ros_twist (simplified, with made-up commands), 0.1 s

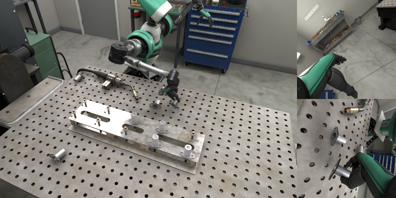R 402 -418 72, 52 15 -84, -77 51 -38, 15, tips 16 25 124, 17 65 125, 6 45 63, -10 42 56, -22 42 51. L 367 468 226, 0 0 -100, -100 0 0, 96, tips 15 12 123, 21 -106 124, 4 -106 125, -13 -107 122, -28 -104 102. Base. Camera 631 -1403 916, -30 70 -64, 92 39 0

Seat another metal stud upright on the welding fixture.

right_twist: {linear: {x: -0.026, y: -0.020, z: 0.014}, angular: {x: 0.49, y: -0.34, z: -0.39}}
right_gripper: {position: 0.000}
right_thumb: {thumb_x: 0.000, thumb_y: 0.000, thumb_z: 0.000}
right_index: {index_x: 0.000, index_y: 0.000, index_z: 0.000}
right_middle: {middle_x: 0.000, middle_y: 0.000, middle_z: 0.000}
right_ring: {ring_x: 0.000, ring_y: 0.000, ring_z: 0.000}
right_little: {little_x: 0.000, little_y: 0.000, little_z: 0.000}
left_twist: {linear: {x: 0.000, y: 0.000, z: 0.000}, angular: {x: 0.00, y: 0.00, z: 0.00}}
left_gripper: {position: 0.096}
left_thumb: {thumb_x: 0.000, thumb_y: 0.000, thumb_z: 0.000}
left_index: {index_x: 0.000, index_y: 0.000, index_z: 0.000}
left_middle: {middle_x: 0.000, middle_y: 0.000, middle_z: 0.000}
left_ring: {ring_x: 0.000, ring_y: 0.000, ring_z: 0.000}
left_little: {little_x: 0.000, little_y: 0.000, little_z: 0.000}
cmd_vel: {linear: {x: 0.000, y: 0.000}, angular: {z: 0.00}}
